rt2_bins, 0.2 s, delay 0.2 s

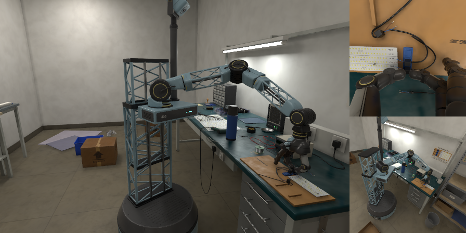R 773 331 36, 0 1 -100, -89 45 0, 6, tips 0 -17 158, 30 95 176, 0 13 160, -30 94 176. Base. Camera 1114 -715 548, -76 60 -25, 62 78 0

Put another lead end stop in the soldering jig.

0 128 128 128 128 128 128 242 128 128 128 128 128 128 128 128 128 128 128 128 128 128 128
